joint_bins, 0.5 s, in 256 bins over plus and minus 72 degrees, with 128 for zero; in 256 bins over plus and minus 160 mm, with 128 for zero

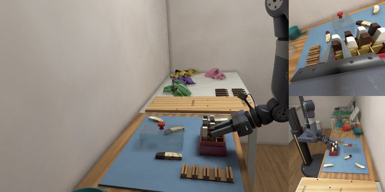R joints 52 49 127 121 64 4, 419 -177 96, 91 9 -40, 10 -99 0, 30. Torso joints 505. Base. Camera 360 604 463, 37 -89 -27, -93 -36 -8

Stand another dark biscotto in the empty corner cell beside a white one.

133 115 132 119 123 137 69 128 128 128 128
